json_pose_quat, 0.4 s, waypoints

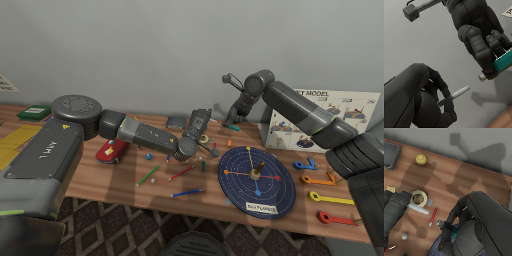R 566 -67 153, -45 36 -82, 84 -13 -52, 4, tips 18 33 107, 18 59 109, 7 45 63, -10 43 56, -21 42 51. L 598 16 166, 80 -14 -58, -54 23 -81, 0, tips 18 -36 106, 19 -54 108, 7 -45 63, -10 -43 56, -22 -41 51. Head 9 38. Camera 140 12 552, 70 12 -70, 15 -99 -2
{"right": {"position": [0.566, -0.067, 0.153], "rotation": [0.296, -0.748, -0.590, 0.067], "gripper": 0.004, "thumb": [0.018, 0.033, 0.107], "index": [0.018, 0.059, 0.109], "middle": [0.007, 0.045, 0.063], "ring": [-0.010, 0.043, 0.056], "little": [-0.021, 0.042, 0.051]}, "left": {"position": [0.598, 0.016, 0.166], "rotation": [0.316, -0.524, 0.719, -0.330], "gripper": 0.000, "thumb": [0.018, -0.036, 0.106], "index": [0.019, -0.054, 0.108], "middle": [0.007, -0.045, 0.063], "ring": [-0.010, -0.043, 0.056], "little": [-0.022, -0.041, 0.051]}, "head": [0.150, 0.658]}

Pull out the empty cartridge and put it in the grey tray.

{"right": {"gripper": 0.000, "thumb": [0.021, 0.058, 0.089], "index": [0.024, 0.036, 0.091]}, "left": {"position": [0.599, 0.022, 0.166], "rotation": [0.315, -0.524, 0.719, -0.330], "thumb": [0.017, -0.043, 0.103], "index": [0.020, -0.045, 0.102], "little": [-0.022, -0.042, 0.051]}}
